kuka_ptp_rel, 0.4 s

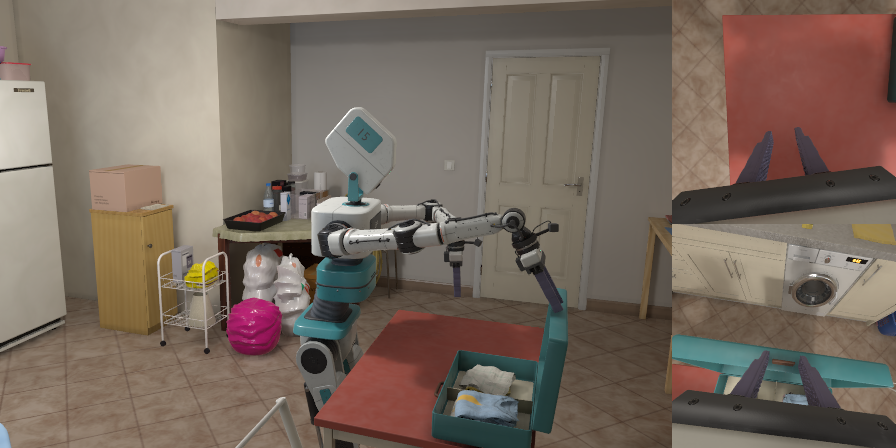R joints 102 29 -83 24 81 -75 1, 740 -432 346, 50 -5 -87, -10 -100 1, 54. L joints 89 38 -89 110 85 -89 74, 442 139 171, 8 0 -100, 5 -100 0, 40. Torso joints 387. Base. Camera 553 -2091 895, -25 95 -21, 97 26 0

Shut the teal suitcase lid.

R: PTP_REL {A1 0.08, A2 -0.49, A3 0.04, A4 -0.98, A5 0.06, A6 -0.02, A7 -0.51}
R: GRIP(51.1)
